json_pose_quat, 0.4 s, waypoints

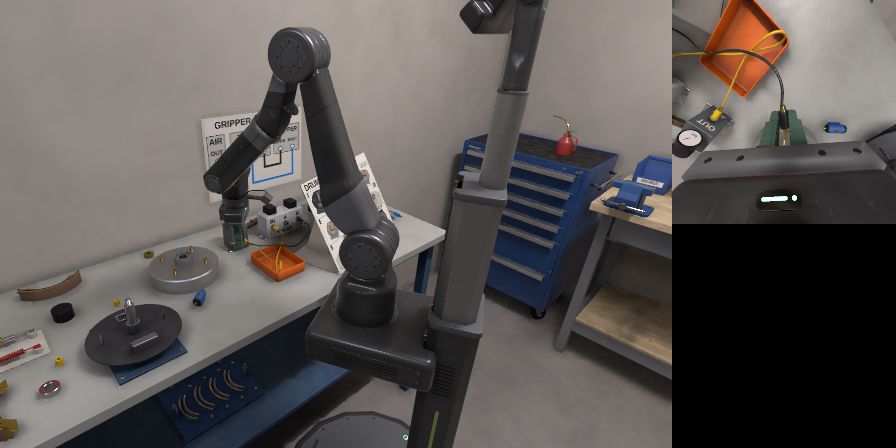R 457 -79 991, 1 -6 -100, -34 94 -6, 13. Base. Camera -117 801 1568, 28 -85 -45, -94 -33 4
{"arm": {"position": [0.457, -0.079, 0.991], "rotation": [0.000, -0.173, 0.984, -0.032], "gripper": 0.013}, "base": [0.000, 0.000, 0.000]}

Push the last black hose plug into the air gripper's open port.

{"arm": {"position": [0.449, -0.190, 1.084], "rotation": [0.129, -0.072, 0.986, -0.084], "gripper": 0.000}}
